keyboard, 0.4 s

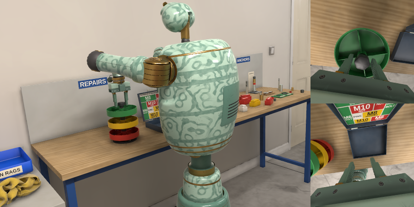R 22 290 1727, 0 100 0, 77 0 64, 48. L -214 326 1576, 0 100 0, 87 0 50, 52. Base. Camera 532, -2 21 98, 100 8 0

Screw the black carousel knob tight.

L> q2 x51
